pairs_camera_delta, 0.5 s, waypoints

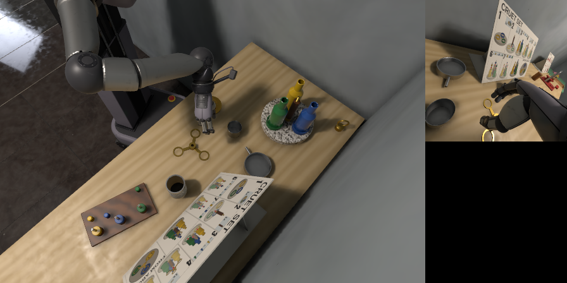R -2 -57 866, 21 45 87, -19 89 -41, 38, tips 12 14 105, 20 65 105, 6 65 105, -8 34 55. Base. Camera 873, 0 -42 -91

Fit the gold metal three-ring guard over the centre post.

position x=-67 y=+56 z=+40 rotation rx=+2.3 ry=-10.9 rz=+4.9 grip=+1 thumb thumb_x=+0 thumb_y=+0 thumb_z=+0 index index_x=+0 index_y=+0 index_z=+0 middle middle_x=+0 middle_y=+1 middle_z=+0 ring ring_x=+0 ring_y=+0 ring_z=+0 | base forward=+0 left=+0 turn_left=+0.0
